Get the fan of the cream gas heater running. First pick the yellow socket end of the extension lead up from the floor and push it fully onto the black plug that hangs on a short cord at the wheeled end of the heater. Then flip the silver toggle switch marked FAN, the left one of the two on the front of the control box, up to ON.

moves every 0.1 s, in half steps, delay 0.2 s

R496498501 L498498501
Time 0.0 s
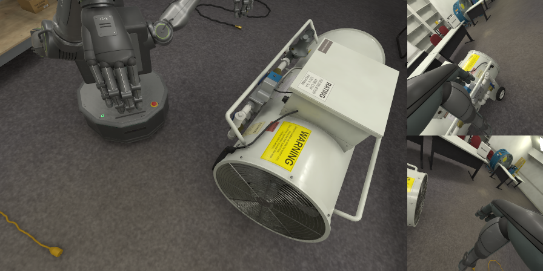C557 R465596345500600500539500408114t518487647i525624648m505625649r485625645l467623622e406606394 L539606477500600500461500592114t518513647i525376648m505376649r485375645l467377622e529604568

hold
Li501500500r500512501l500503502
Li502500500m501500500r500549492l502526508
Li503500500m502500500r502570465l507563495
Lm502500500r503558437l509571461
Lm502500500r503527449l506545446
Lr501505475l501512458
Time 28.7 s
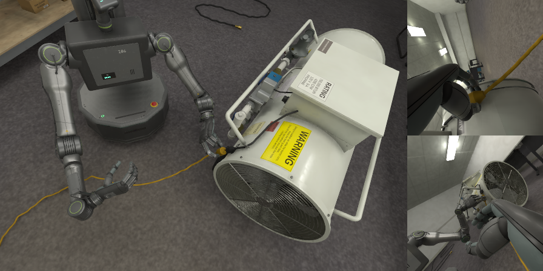C557 R436729351519502598596477482045t518524648i525587649m505587649r485588645l467590630e363741376 L543722371570539440560513579026t512466647i530425648m513420649r488449567l474450560e528759482

Lt515445470m492529486
hold
Lt515444469i494527488m496530485
hold
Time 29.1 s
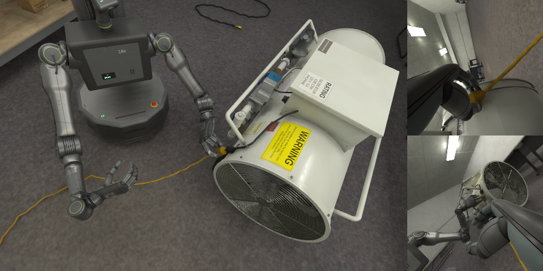C557 R436729351519502598596477482045t518524648i525587649m505587649r485588645l467590630e363741376 L543722371570539440560513579026t516467648i530424649m504422649r488449567l474450560e528759482

Lt506443468i494530487m503525487
Lt503443469m494523489
hold
Lt502444470i492528488m494523489
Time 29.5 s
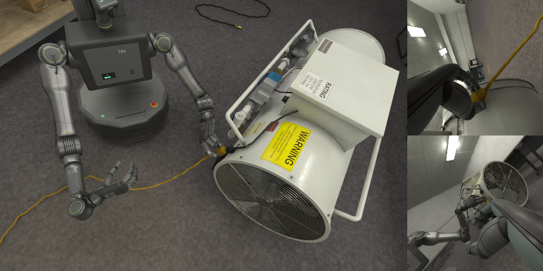C557 R436729351519502598596477482045t518524648i525587649m505587649r485588645l467590630e363741376 L543722371570539440560512579026t525468648i532424649m514424648r488449567l474450560e528759482

Lt504443469i493529487m499524488
hold
hold
hold
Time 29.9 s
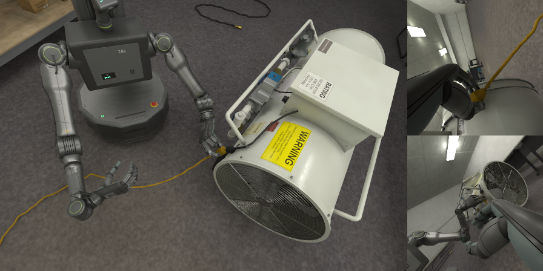C557 R436729351519502598596477482045t518524648i525587649m505587649r485588645l467590630e363741376 L543722371570539440560512579026t523468648i530423649m509424648r488449567l474450560e528759482

Lt503443469
hold
hold
hold
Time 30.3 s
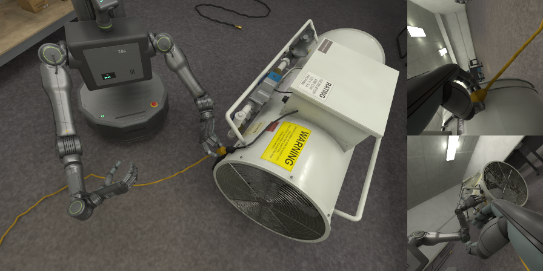C557 R436729351519502598596477482045t518524648i525587649m505587649r485588645l467590630e363741376 L543722371570539440560512579026t522468648i531424649m511423648r488449567l474450560e528759482

hold
hold
L500496500504502500500
L500496500509506501500
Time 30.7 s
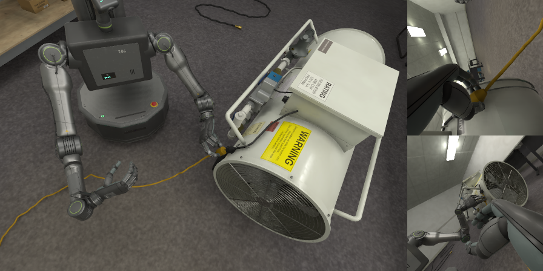C557 R436729351519502598596477482045t518524648i525587649m505587649r485588645l467590630e363741376 L543722371570539440560512579026t522468648i531424649m511423648r488449567l474450560e528759482

L502494499515510501500
L502492499521512499500
L504492499521512499500
L502492499519510499500
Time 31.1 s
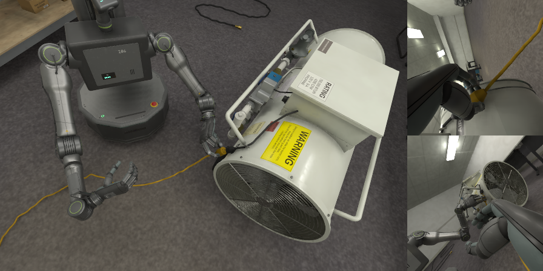C557 R436729351519502598596477482045t518524648i525587649m505587649r485588645l467590630e363741376 L543722371568542440562509578026t522468648i532424649m511423648r488449567l474450560e530757481

hold
hold
hold
hold
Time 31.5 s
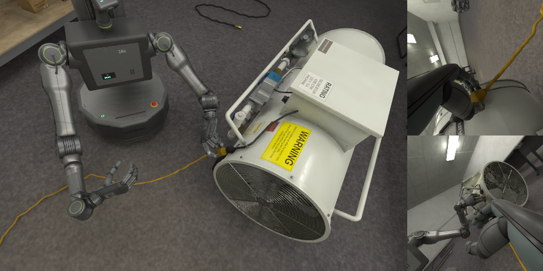C557 R436729351519502598596477482045t518524648i525587649m505587649r485588645l467590630e363741376 L543722371566547441566502575026t522468648i532424649m511423648r488449567l474450560e535752479

hold
L502494499
L504492499503498501500
L505486496503496501500
L507482495503494501500
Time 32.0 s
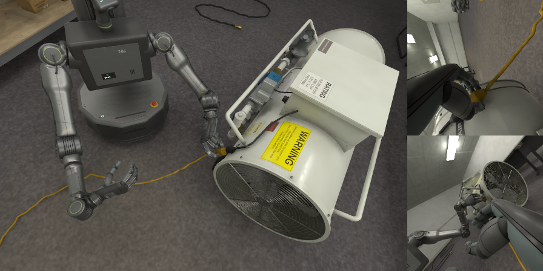C557 R436729351519502598596477482045t518524648i525587649m505587649r485588645l467590630e363741377 L544721371565547441566501575026t522468648i532424649m511423648r488449567l474450560e535751479

L509478495
L511476496
L509478497
L508482497
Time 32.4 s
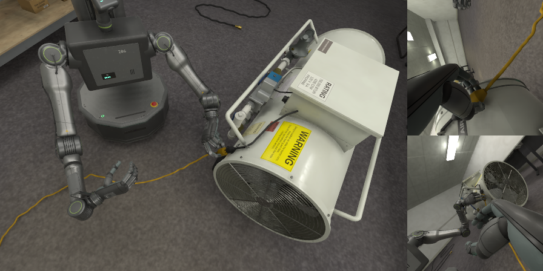C557 R436729351519502598596477482045t518524648i525587649m505587649r485588645l467590630e363741377 L545719370566548443565501576026t522468648i532424649m511423648r488449567l474450560e536749477

hold
hold
hold
hold
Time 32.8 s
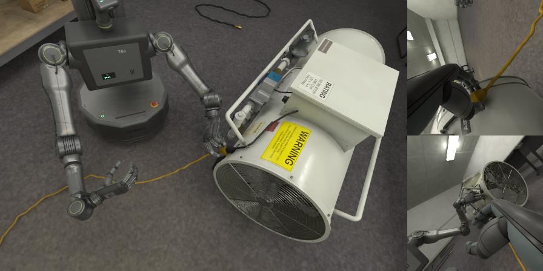C557 R436729351519502598596477482045t518524648i525587649m505587649r485588645l467590630e363741377 L546717369567549443564501576026t522468648i532424649m511423648r488449567l474450560e537747476

hold
L501494502502498499500
L501492502
L502490499t503443469i492528488m495524489
L504488499
L506484498502500499500
L510474498504500499500m499525488
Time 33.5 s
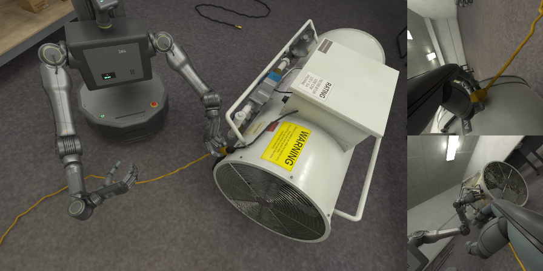C557 R436729351519502598596477482045t518524648i525587649m505587649r485588645l467590630e363741377 L546717370567549444564500577027t521468648i529423649m510423648r488449567l474450560e538746475

L514470497504502499500
L516466496503502497500
L518462496503502497500t503444469i500530488m499527487
L516462496
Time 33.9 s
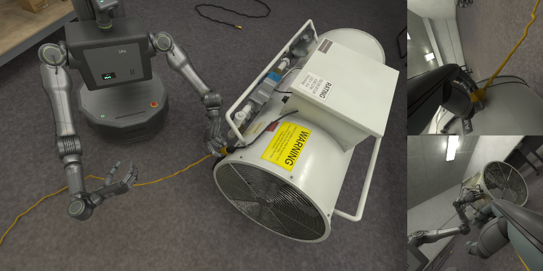C557 R436729351519502598596477482045t518524648i525587649m505587649r485588645l467590630e363741377 L547716369566551445565499576026t523466648i524421649m507423648r488449567l474450560e539744474

L516464496
L514468497499500498500
hold
hold
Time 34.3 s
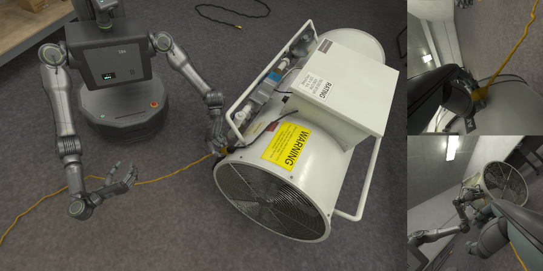C557 R436729351519502598596477482045t518524648i525587649m505587649r485588645l467590630e363741377 L548714369565552445566496575027t528465648i530420649m513422649r488449567l474450560e541741473

hold
Lt497447470
hold
hold
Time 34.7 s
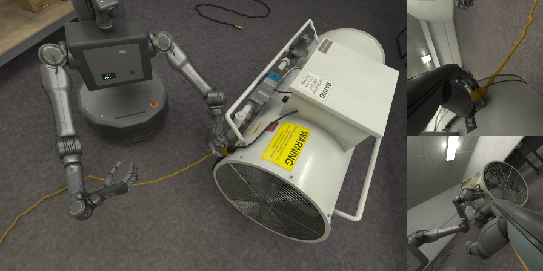C557 R436729351519502598596477482045t518524648i525587649m505587649r485588645l467590630e363741377 L548714369565553445566496575026t530464648i530419650m514421649r488449567l474450560e541740472

L508478499495496498500
L504482500492496496500
L501490502
L499496503491496499500
L495502504491494499500
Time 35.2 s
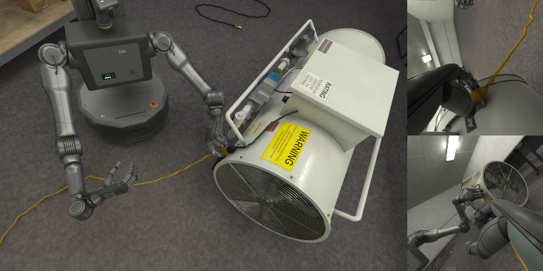C557 R436729351519502598596477482045t518524648i525587649m505587649r485588645l467590630e363741377 L548714369565552445566496575026t530464647i530419650m514421649r488449567l474450560e541741473

L493506505492494501500
L493508505492494501500
R500498500 L493510505
hold
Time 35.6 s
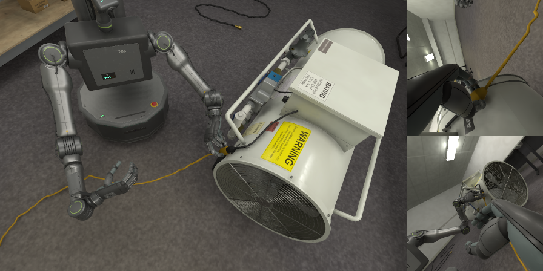C557 R436729351519502598596477482045t518524648i525587649m505587649r485588645l467590630e363741376 L547715369567550444565499576027t526465648i529419650m513421649r488449567l474450560e539744474

Lt504445469
L497502503
L497502503
hold
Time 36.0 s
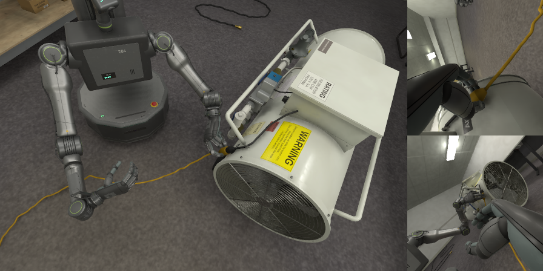C557 R436729351519503598596477482045t518524648i525587649m505587649r485588645l467590630e363740376 L547716370567549444563500577027t523465648i529421649m513421649r488449567l474450560e538746475

hold
L498496501
R499496503
Lt506445469
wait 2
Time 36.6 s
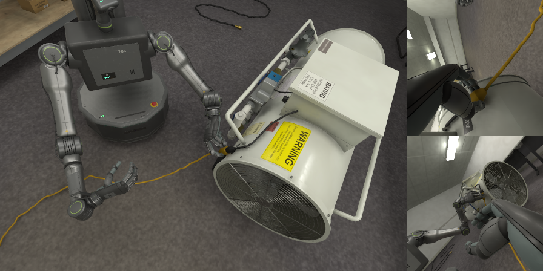C557 R436729351519502598596477482045t518524648i525587649m505587649r485588645l467590630e363740376 L547716370567549444563501577027t523465648i529421649m513421649r488449567l474450560e538746475

L498502501500500500500t504459482i497522493m494522491
Lt501487497i499506499m498507498
Lt500501500i500499500m501500500
Lm502499500
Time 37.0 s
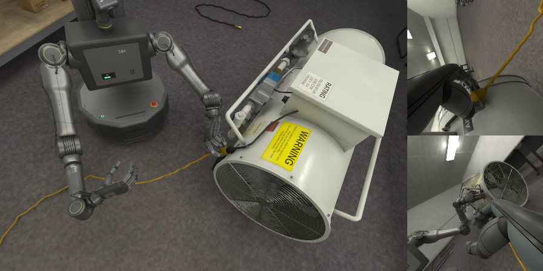C557 R436729351519502598596477482045t518524648i525587649m505587649r485588645l467590630e363741377 L547716370567549444564501577027t523466648i529420649m510421649r488449567l474450560e538746475

R498498501 Lt501499499i500499500m502499500
Lt500499500i500499500m501499500
Lt500502500i500496500m501497500
Lt498507499i500493499m499494499r500502503l500501502
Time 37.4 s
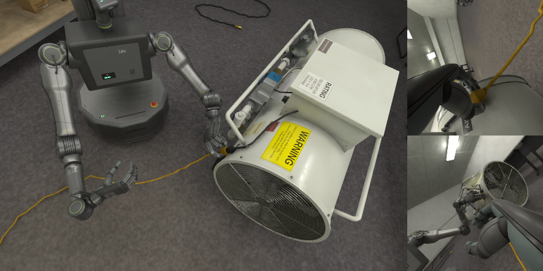C557 R436729351519502598596477482045t518524648i525587649m505587649r485588645l467590630e363741377 L547716370567549444563501577032t523469648i529419650m513419650r488449567l474450560e538746475

L499496503t497509499i499491500m499491499r500501505l501502506
Lt496509500i499490500m497491500r500504506l500501505
Li500495500m498496500r500501507l500501503
Lt498502500i500499500m496500500r500501505l501502504
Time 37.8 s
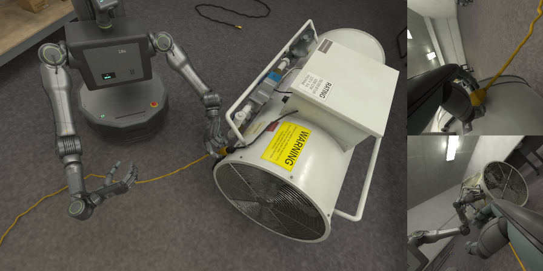C557 R436729351519502598596477482045t518524648i525587649m505587649r485588645l467590630e363741376 L547716370567549444563501577048t521476647i528410649m512411649r488451571l474452564e538746475

L498498501i500502500r500499504
L496500501i500502500r500500503l501501503
L495500504l500500502
L488494509
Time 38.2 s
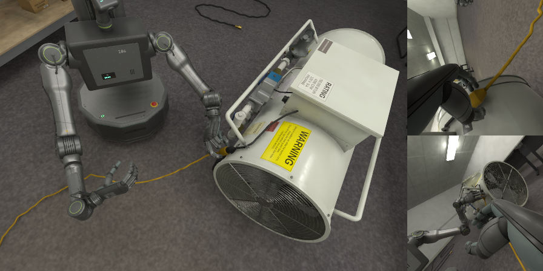C557 R436729351519502598596477482045t518524648i525587649m505587649r485588645l467590630e363741376 L547716370567549444563501577053t519479648i528408649m508409649r488452577l475454569e538746475

L478486516
L467476527
L456468536498500501500
L444462540496502501500
